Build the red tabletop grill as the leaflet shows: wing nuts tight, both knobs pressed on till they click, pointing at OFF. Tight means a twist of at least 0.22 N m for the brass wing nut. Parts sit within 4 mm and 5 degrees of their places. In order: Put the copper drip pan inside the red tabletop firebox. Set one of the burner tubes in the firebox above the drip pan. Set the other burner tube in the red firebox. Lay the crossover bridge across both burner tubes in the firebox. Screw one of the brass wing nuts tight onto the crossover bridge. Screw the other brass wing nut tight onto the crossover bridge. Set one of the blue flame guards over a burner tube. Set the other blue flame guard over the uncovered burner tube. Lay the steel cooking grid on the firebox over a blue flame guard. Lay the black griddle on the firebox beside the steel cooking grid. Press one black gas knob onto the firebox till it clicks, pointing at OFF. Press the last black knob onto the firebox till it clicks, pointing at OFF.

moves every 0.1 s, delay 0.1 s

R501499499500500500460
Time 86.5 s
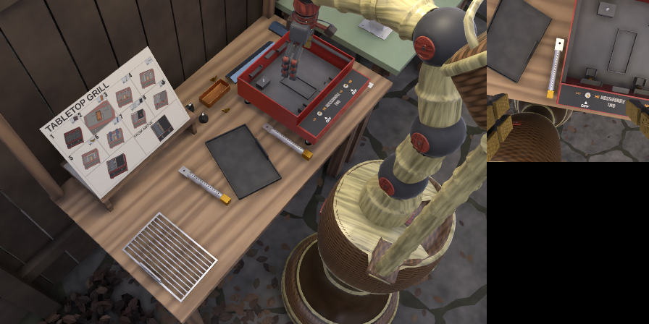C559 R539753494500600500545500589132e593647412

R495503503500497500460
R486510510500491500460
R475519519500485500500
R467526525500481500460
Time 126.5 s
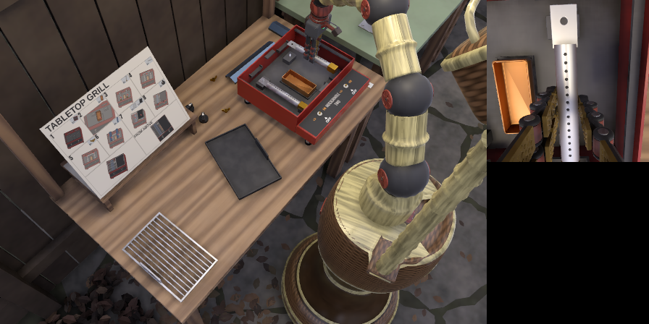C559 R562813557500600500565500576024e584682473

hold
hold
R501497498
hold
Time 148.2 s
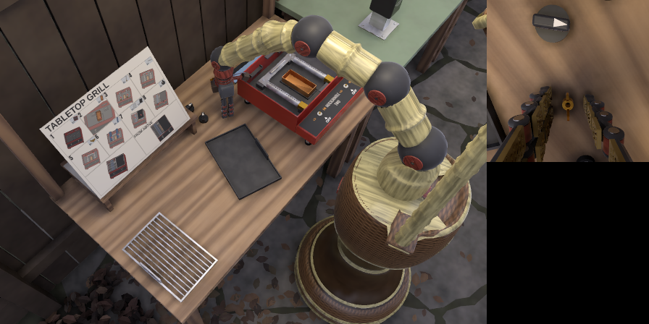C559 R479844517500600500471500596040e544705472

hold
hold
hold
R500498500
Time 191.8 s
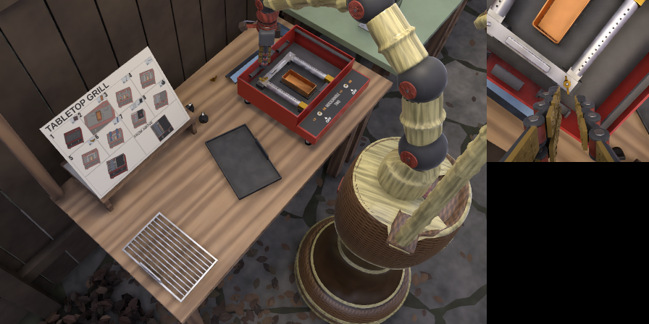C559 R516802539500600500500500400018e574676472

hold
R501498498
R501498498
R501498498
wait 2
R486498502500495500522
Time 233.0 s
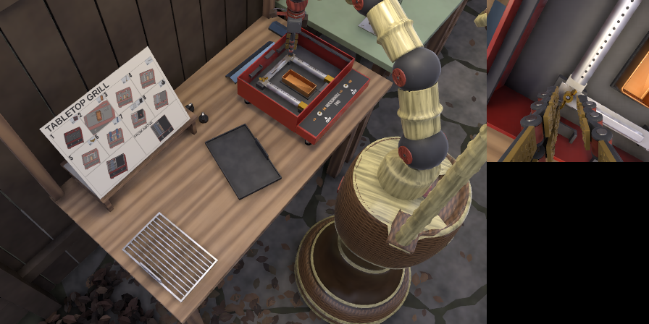C559 R543819572500600500508500400022e583691494

R501498499500446500500
R501498499500446499500
R501498499500445499500
R500498499500445500500
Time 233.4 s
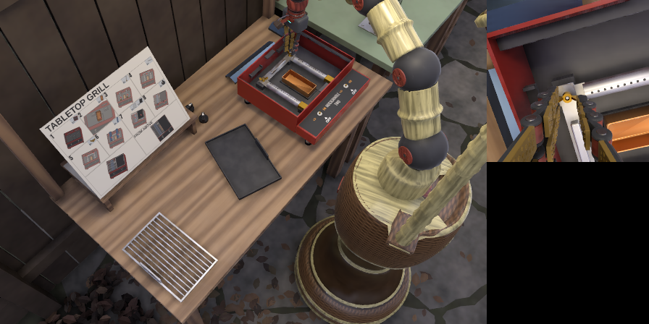C559 R543819572500600500575500433022e583691494

R501498499500446500500
R501498499500446500500
R500498499500449500500
R500500499500467500500
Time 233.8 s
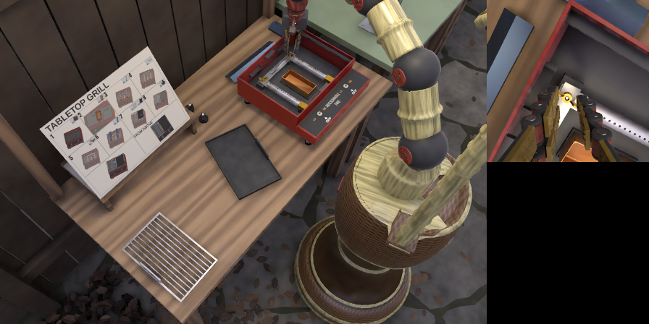C559 R543819572500600500600500494022e583691494

R500502499500486500500
R501506498
R501508499
R501505499
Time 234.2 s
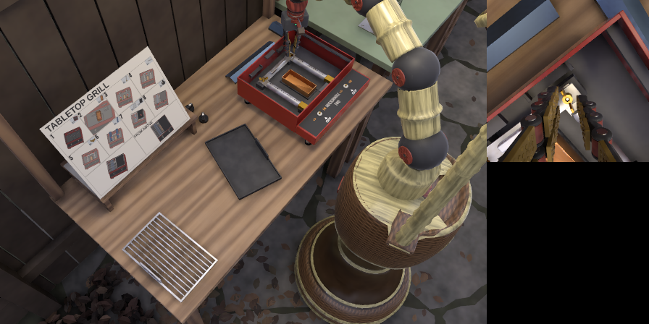C559 R543821572500600500597500524022e583692495

R500500499
hold
R500498498501500500478
hold
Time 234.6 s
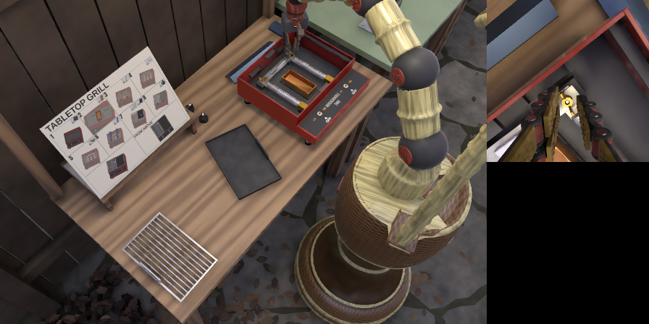C559 R543822572500600500597500524022e583693495

hold
hold
hold
hold
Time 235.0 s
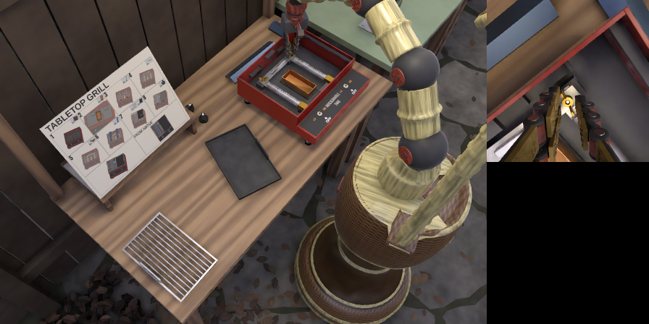C559 R543822572500600500597500524013e582693495

R502497498
hold
hold
hold
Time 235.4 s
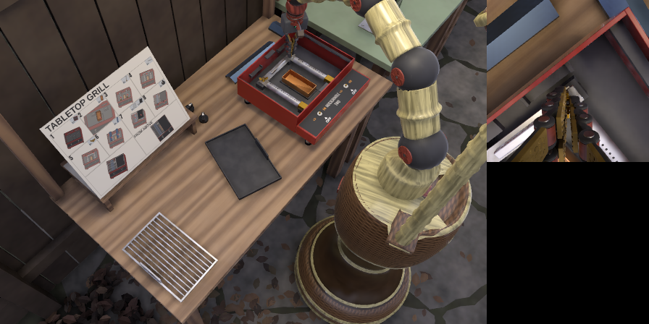C559 R543822572500600500597500524003e583693495

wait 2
R501497498500522500500
R501497498500543500500
R501497498500554500500
R501497498500555501500
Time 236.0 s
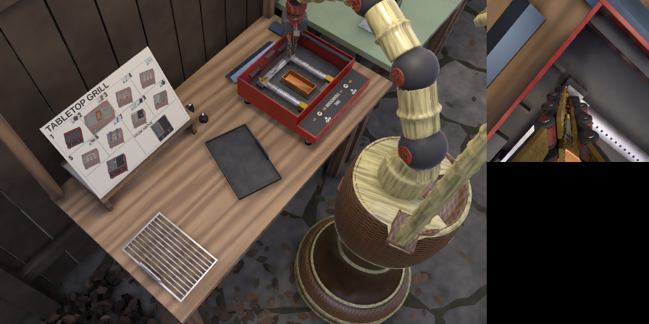C559 R543822572500600500599500487003e582693495

R501497498500556501500
R501497498500554501500
R501497498500546500500
R501497498500538500500
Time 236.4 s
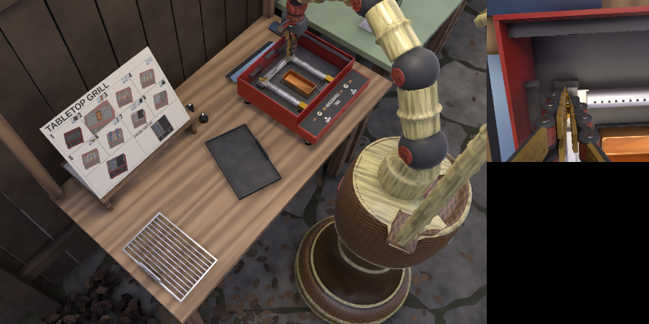C559 R543822572500600501569500428003e583692495

R500497498500534500500
R500497498500533501500
R500496498500532501500
R500497498500532501500
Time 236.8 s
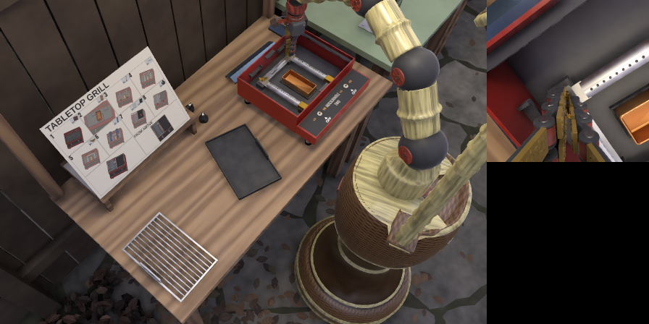C559 R543823572500600501521500402003e583692495

R500497498500533500500
R500497498500532501500
R500497498500521501500
R500497498500510500500
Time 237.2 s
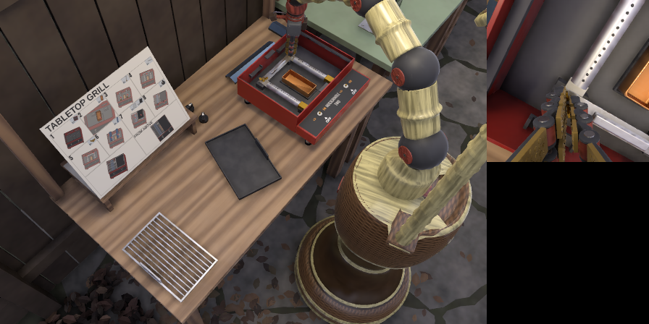C559 R543822572500600500483500401004e583692495

hold
hold
R500497498500501500512
hold
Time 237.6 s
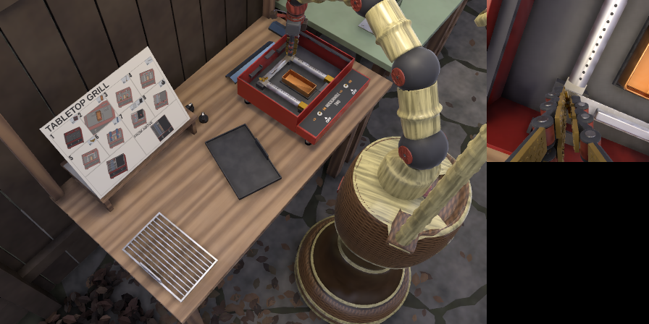C559 R543822572500600501476501403005e583692495

hold
hold
hold
hold
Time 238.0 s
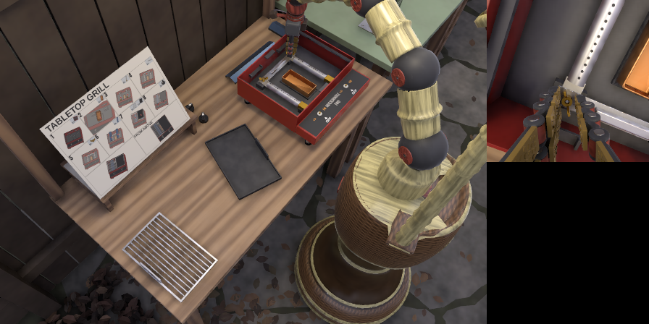C559 R543822572500600501476501403018e582692494

R501496499
R501485498
R500473498
R500462499
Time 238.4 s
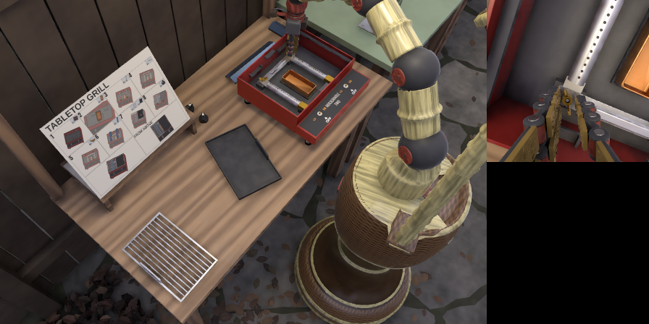C559 R543819572500600501475501403018e583691494

R501460498
R501462498
R501470498
R500482499
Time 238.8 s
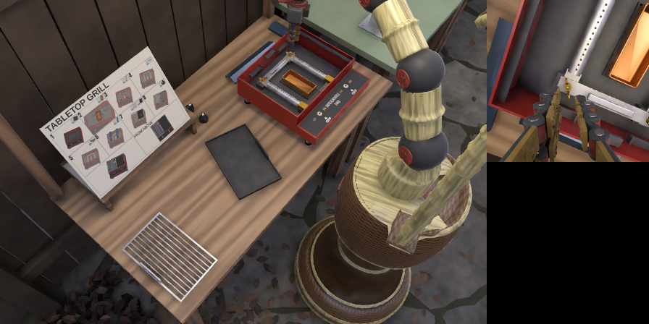C559 R543804572500600501475501403018e585684490

R500493499
hold
hold
hold
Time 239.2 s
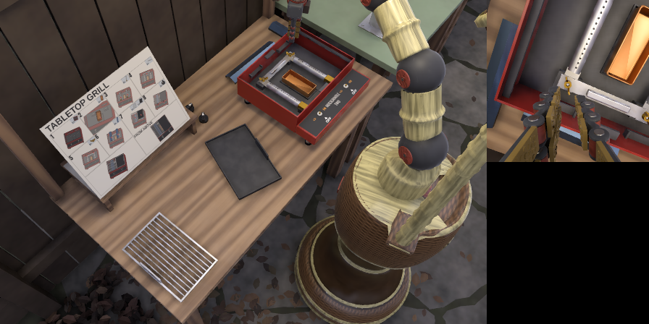C559 R543802572500600500475500403018e585683489

hold
hold
R501497498
hold
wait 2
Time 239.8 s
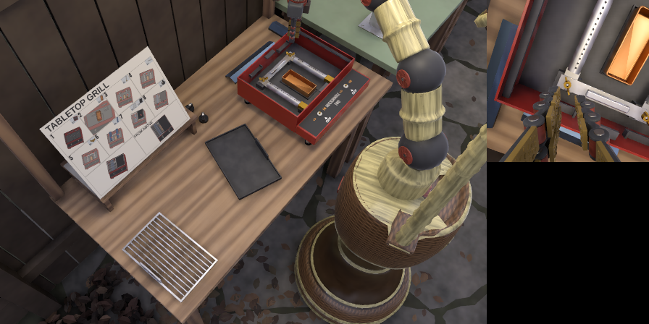C559 R543801572500600500475500403018e586682488

R503495514500504500540
R506490531500509500540
R508487547500512500540
R509487552500513500540
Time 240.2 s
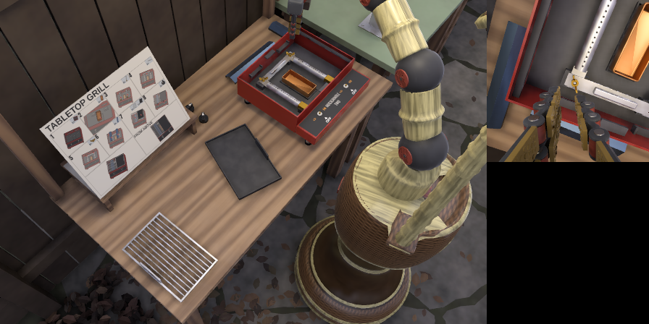C559 R544800577500600500470500405018e586685492

R509491554500514500540
R509498554501515501540
R508513549501516500540
R507528543501515500540
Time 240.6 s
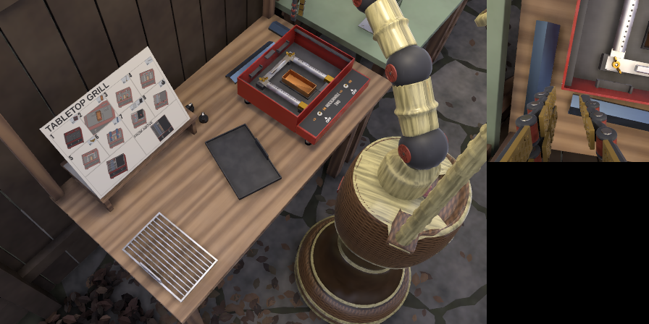C559 R548798603500600499450499414038e586706510

R505541533501513500538
R505546524502511500500
R503546513502507500500
R502544505
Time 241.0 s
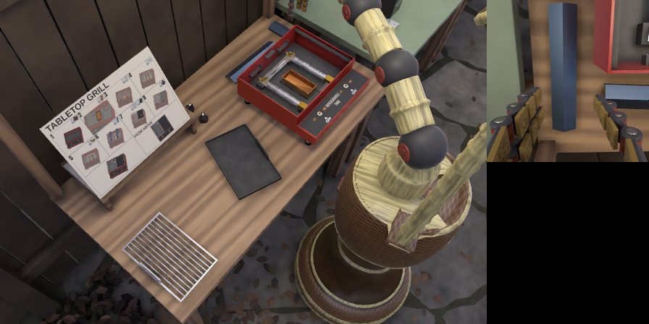C559 R549812615501600499436499423069e585724518

R500541500
R500536498
R500521498
hold
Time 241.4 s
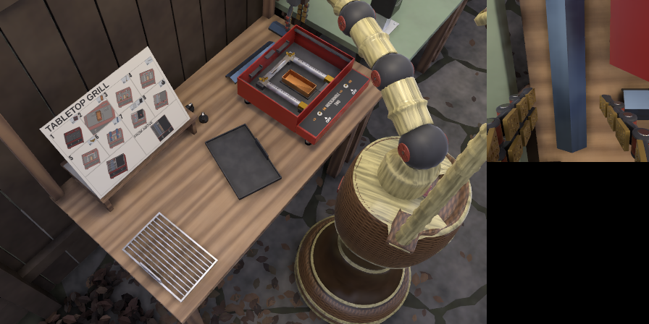C559 R550829617501600500434500424080e585736520

R501497498
hold
hold
R506506492
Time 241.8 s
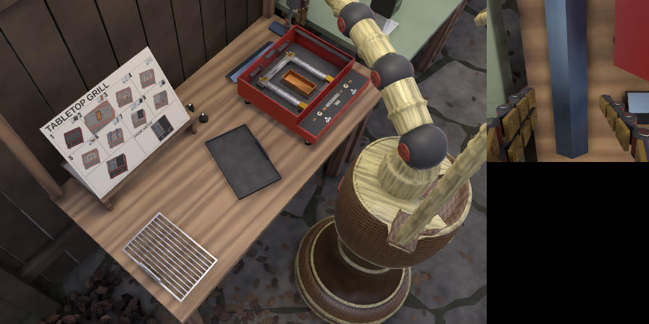C559 R550832617500600500435500424080e585737521

R511514486500500501500
R512519486
R507518492
R502519496
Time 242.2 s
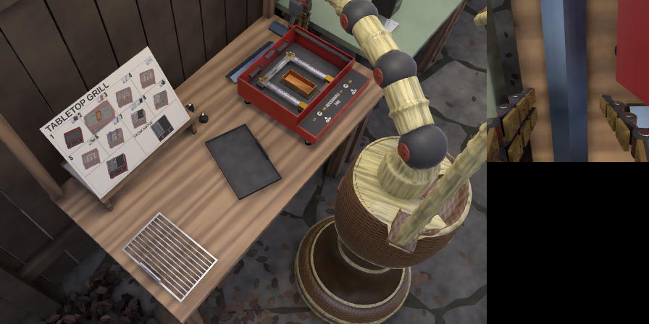C559 R553837614500600500434500424080e587733519

R500518497
R500510498
hold
hold
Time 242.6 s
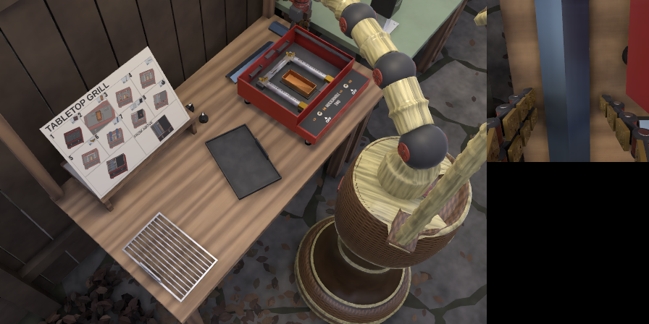C559 R553844613500600500435500424080e586737520

hold
R501498498
R501498498500500500460
R501498498500500500460
R501498498500500500460
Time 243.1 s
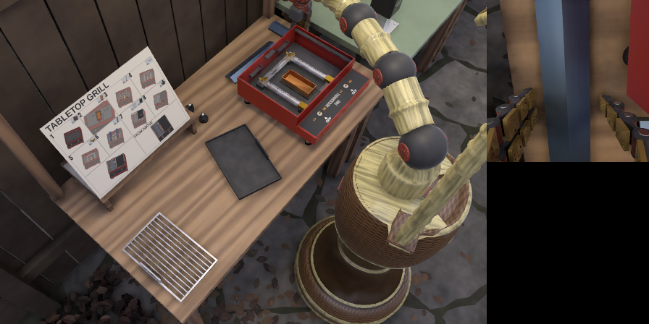C559 R553844613500600500435500424080e586737520

hold
R501497498500500500460
R500497498500500500460
R500497498500500500460
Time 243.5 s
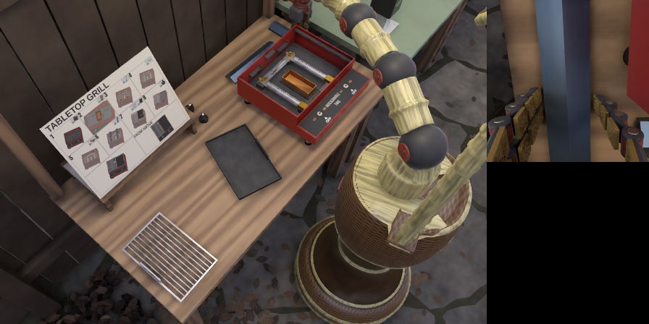C559 R553844613500600500435500424061e586737520

R500498498500500500490
R501498498500500500490
R501498498500500500490
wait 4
R501482498
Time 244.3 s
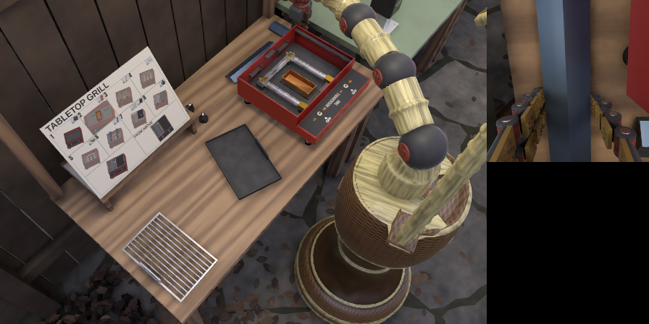C559 R553844613500600500434500424056e586737520

R501466498
R501450499
R503446497
R508446495
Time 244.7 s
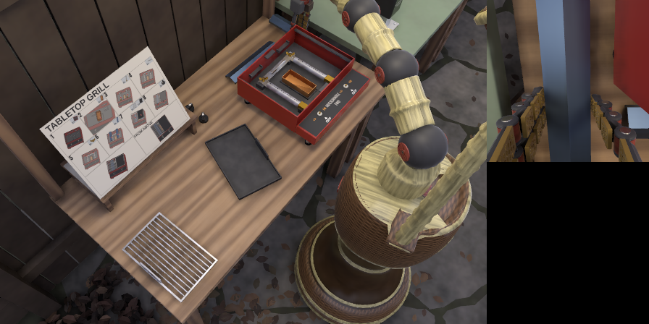C559 R554829613500600500434500424056e587726518

R513447493
R521449490
R526450486
R527454477
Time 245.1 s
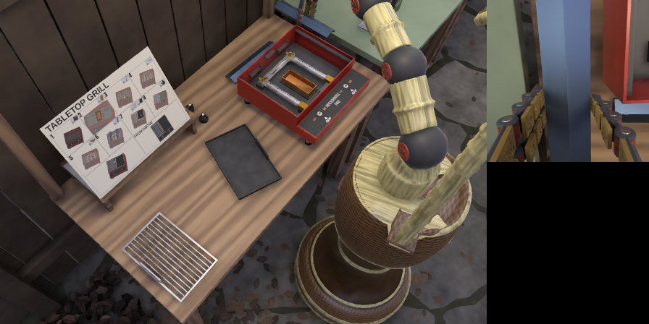C559 R560811611500600500434500424056e590714515

R523461466
R512472455
R502483447
R494493444499499499500
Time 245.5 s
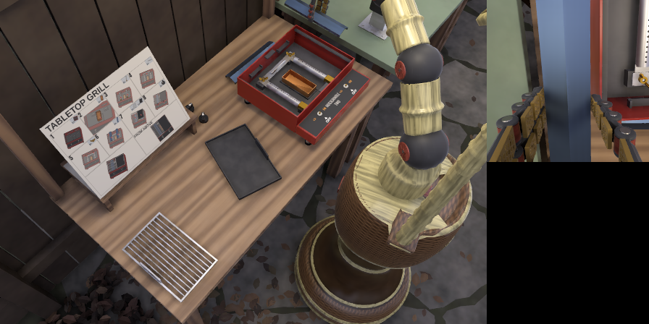C559 R567798594499600501434500425056e596689500

R490497444
R490498444
R490498443
R491499445
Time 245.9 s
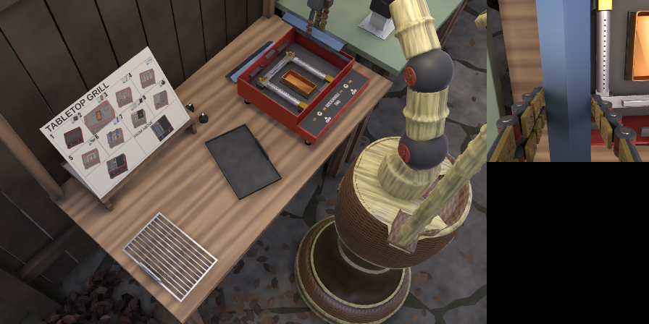C559 R563798574500600501435501424056e596679489

R492503450
R495512467
R498521484
R500518496
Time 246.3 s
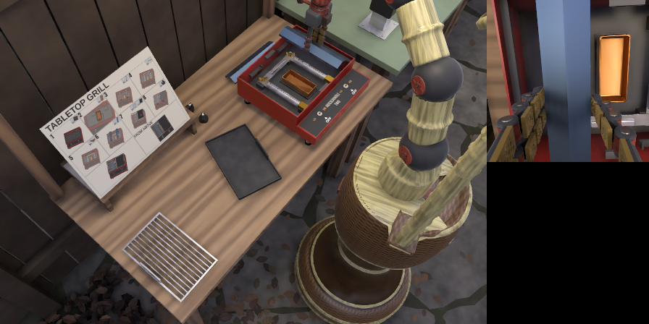C559 R561801557500600500435501424056e596672478

hold
hold
hold
R500496497
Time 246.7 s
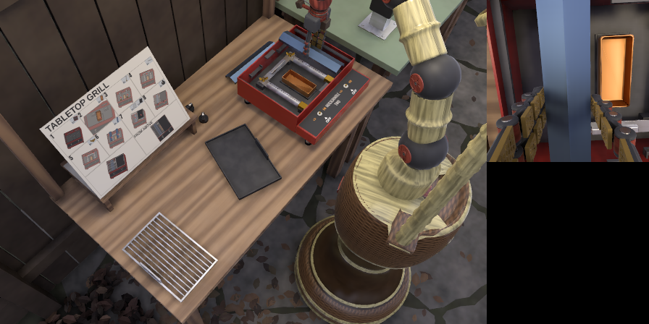C559 R561805557500600500435500424056e595674479

hold
hold
R500499500
hold
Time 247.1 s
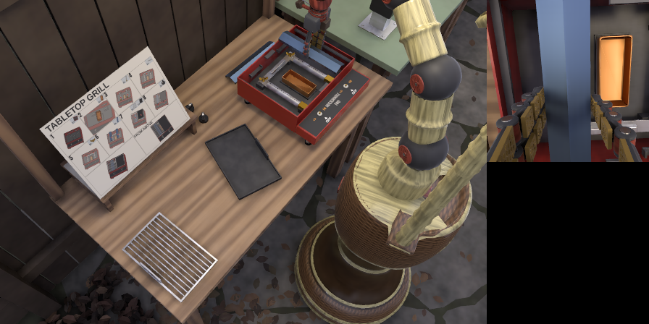C559 R560805557500600500435500424056e595674479

R500498499
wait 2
R502498498499500499500
R503499497498500497500
R501503498498500497500
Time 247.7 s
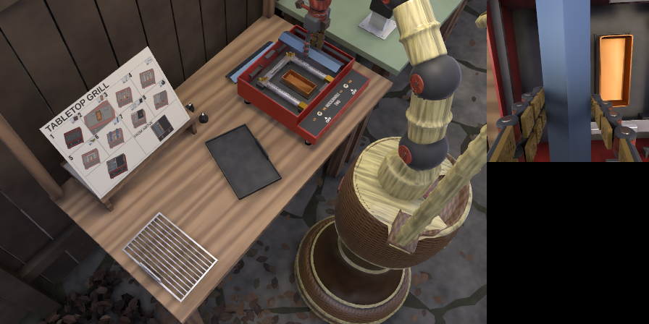C559 R560805557501600499435500424056e594674480

R499507499
R498506500
R499503500
R500504500502500502500
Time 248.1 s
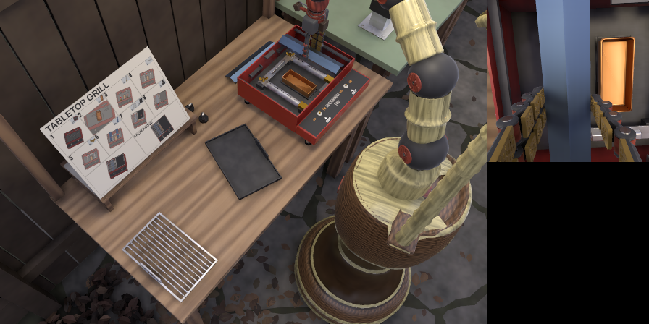C559 R560808557503600497435500424056e593676482

R501510498502500503500
R501514498502500503500
R501514498
R501513498501500501500
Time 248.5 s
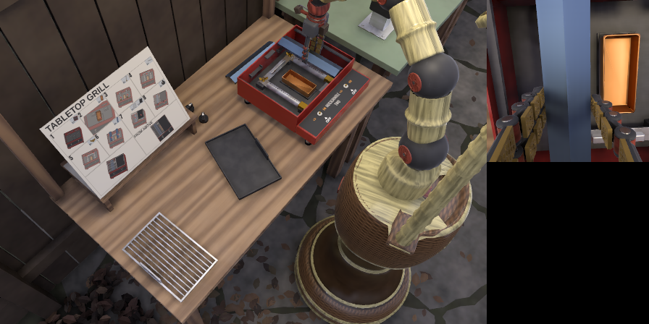C559 R560813557500600499435500424056e593678483

R501509498
R501507498
R501504499
R501502499
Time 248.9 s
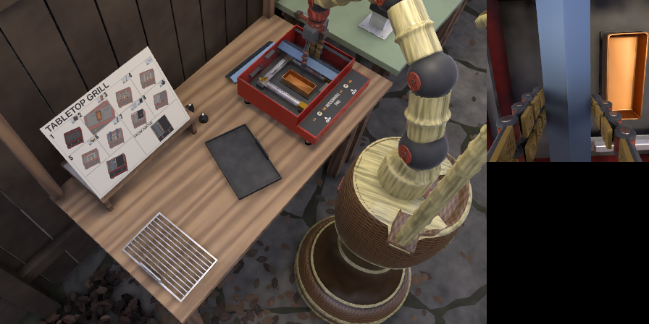C559 R560818557500600500435500424056e593680484

hold
R500498498
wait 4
R501498498
hold
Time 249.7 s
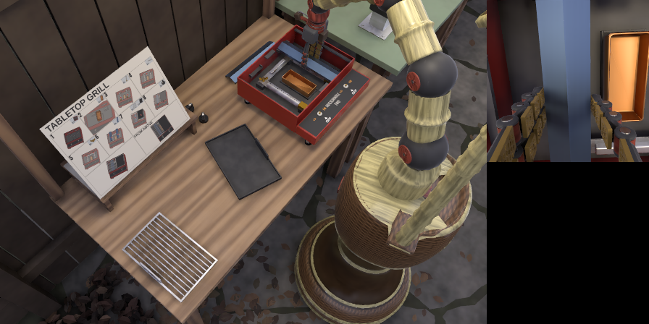C559 R560818557500600500435500424056e593680484

hold
hold
R501499499500500500515
hold
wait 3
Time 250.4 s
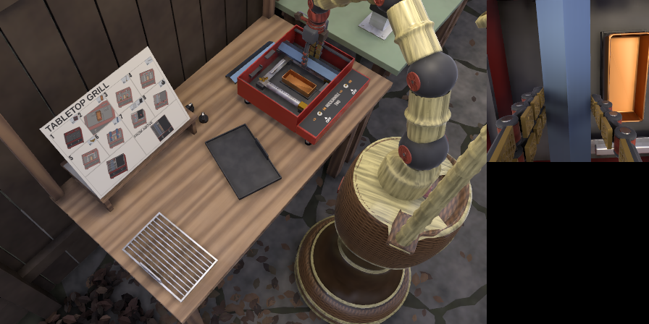C559 R560818557500600500435500424057e593680484

hold
hold
hold
R500489498
R500473498
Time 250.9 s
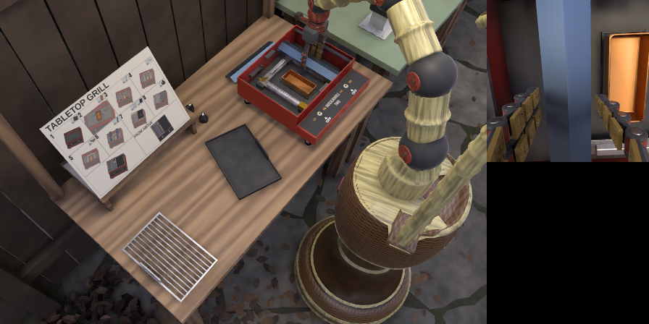C559 R560818557500600500435500424071e593679484

R500459499
R501456499
R501467499
R501483499
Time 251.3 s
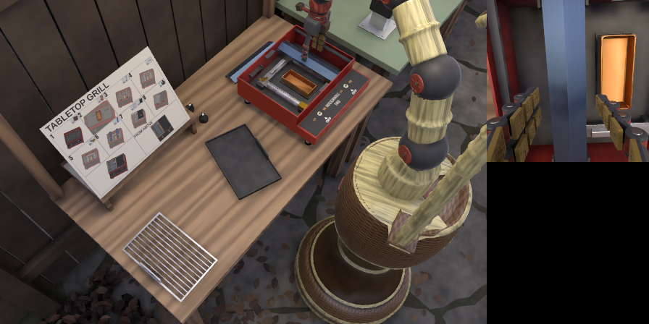C559 R560805557499600500435500424071e595674479

hold
hold
hold
R486495503500490500510
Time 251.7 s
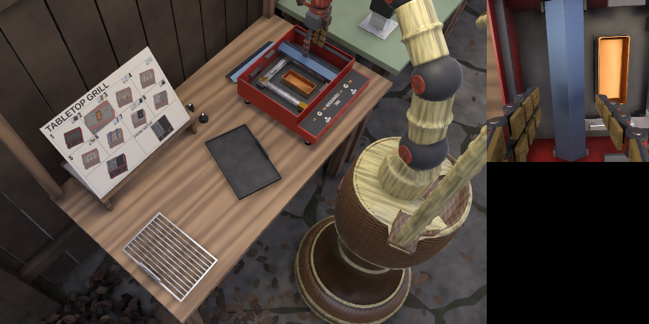C559 R560802557500600500435500424071e595672478

R470492508500479500500
R455491514500469500500
R450491516501464500500
R448489516501462500500
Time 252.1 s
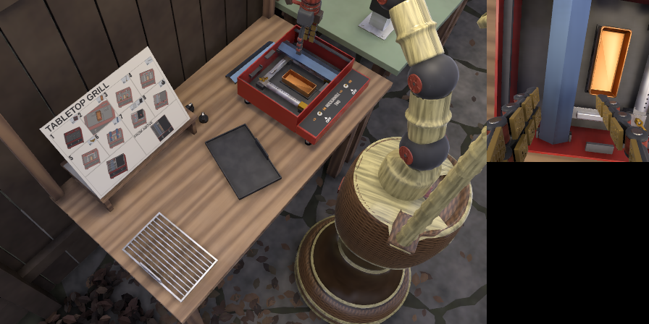C559 R547799561500600500462500407076e588677482

R449488515500462500500
R450490515500463500500
R450494516500463501500
R450502516501463501500
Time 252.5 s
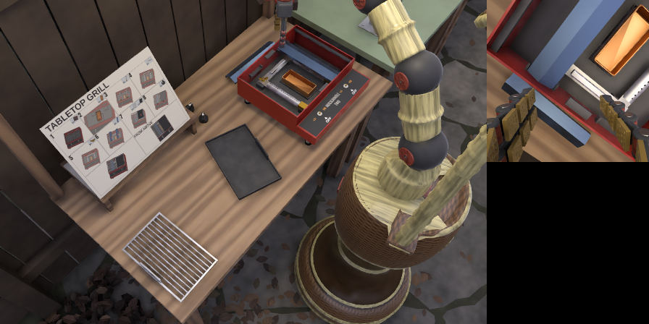C559 R526796568501600500515499401081e576686488

R452511515501463501500
R458521513501463501500
R464529510500465501500
R476536507500478501500
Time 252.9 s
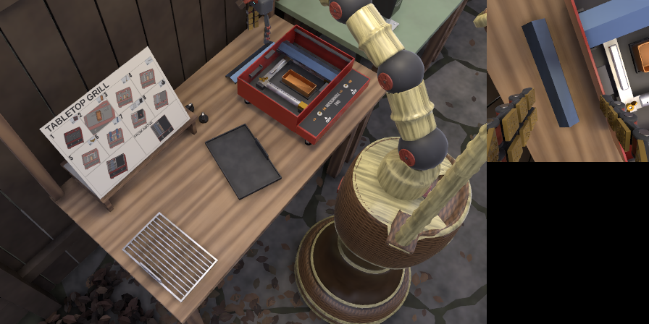C559 R509800574501600500558499418081e568697493

R486541504
R495544501501499501500
R500545498
R501541498
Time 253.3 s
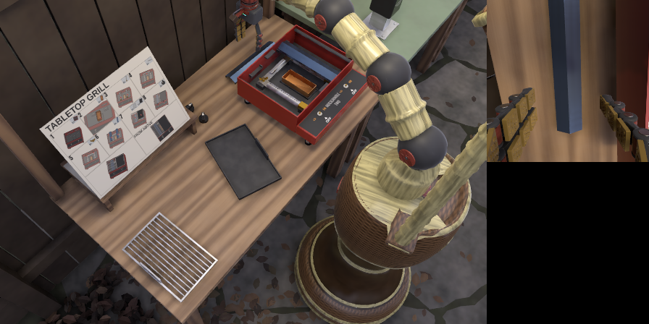C559 R501817577501600499573499432081e561711498

R501534499
R501520499
hold
hold
